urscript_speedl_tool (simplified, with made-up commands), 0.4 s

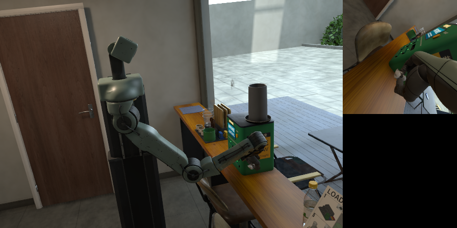R 371 790 1359, 31 94 9, -26 -1 97, 0, tips 22 44 129, 26 61 131, 8 53 79, -13 50 70. Base. Camera 881, -3 31 95, 99 11 0

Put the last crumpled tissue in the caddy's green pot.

speedl(in_tool([0.155, 0.060, -0.076, -0.01, 0.06, 0.12]), a=5)
rq_move(255)
set_thumb([0.000, 0.002, -0.001])
set_index([0.000, -0.002, -0.002])
set_middle([0.000, 0.001, -0.005])
set_ring([0.000, 0.002, -0.003])
set_base([0.000, 0.000, 0.000])
